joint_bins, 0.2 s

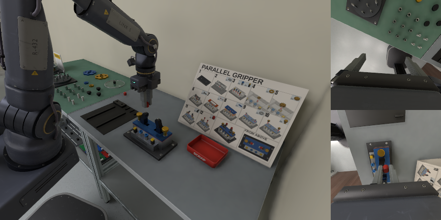R joints -13 7 -41 108 -15 57 -91, 352 -403 158, 1 0 -100, 94 -34 1, 17. L joints -1 13 -3 93 -20 74 3, 434 296 230, 0 0 -100, 0 -100 0, 110. Torso joints 527. Base. Camera -172 -666 494, 80 28 -53, 35 -94 4

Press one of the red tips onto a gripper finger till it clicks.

127 121 128 131 123 131 130 0 128 128 128 128 128 128 128 255 128 128 128 128
